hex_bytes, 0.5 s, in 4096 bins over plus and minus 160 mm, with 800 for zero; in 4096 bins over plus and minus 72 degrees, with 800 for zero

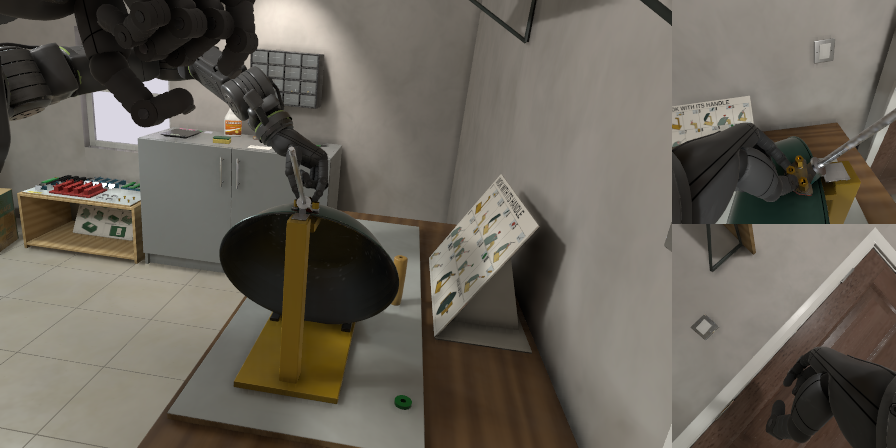R -61 29 265, 63 77 -10, 76 -64 -11, 11, tips 14 23 91, 14 56 92, 5 36 62, -8 34 55, -17 33 50. L -27 225 759, 8 85 -52, -99 -1 -15, 1, tips 12 -30 104, 13 -50 105, 5 -37 62, -8 -34 55, -18 -33 49. Base. Camera 538, 3 33 94, 100 -8 0

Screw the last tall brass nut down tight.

800800800800800800DDB8008008008008008008008008008008008008008008008037DD8025F0807B53FFF8037EA80A80081E8008007FE7DE8018017E280D7FF7E0800800800
